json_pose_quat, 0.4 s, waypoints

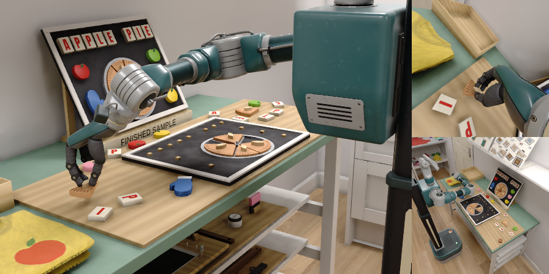R 490 263 62, 3 1 -100, 95 31 3, 8, tips 15 37 124, 23 60 125, 6 59 124, -10 41 59, -21 40 54. Base. Camera -315 965 480, 56 -77 -30, -81 -58 -2
{"arm": {"position": [0.490, 0.263, 0.062], "rotation": [0.008, 0.589, 0.808, 0.012], "gripper": 0.008, "thumb": [0.015, 0.037, 0.124], "index": [0.023, 0.060, 0.125], "middle": [0.006, 0.059, 0.124], "ring": [-0.010, 0.041, 0.059], "little": [-0.021, 0.040, 0.054]}, "base": [0.000, 0.000, 0.000]}

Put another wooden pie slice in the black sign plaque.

{"arm": {"position": [0.482, 0.169, 0.088], "rotation": [0.011, 0.728, 0.686, 0.008], "gripper": 0.000, "thumb": [0.017, 0.054, 0.117], "index": [0.021, 0.050, 0.121], "middle": [0.005, 0.054, 0.122], "ring": [-0.010, 0.041, 0.057], "little": [-0.021, 0.041, 0.052]}}
